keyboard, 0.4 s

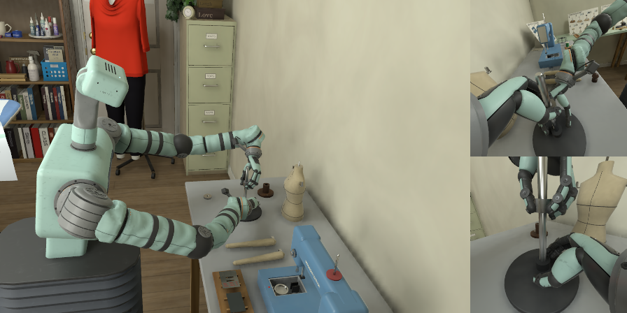R 82 832 1291, -26 70 67, 88 -12 46, 45, tips 13 11 104, 18 69 105, 3 68 105. L 79 735 1296, -43 84 -33, -59 1 80, 12, tips 18 -28 104, 17 -52 104, 4 -54 105. Base. Camera 860, 2 43 90, 100 -6 0

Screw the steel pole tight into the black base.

R> thumb 0 -2 1 L> d2 r3 w1 x3 thumb 4 11 5 index 0 -5 2 middle 0 -5 2
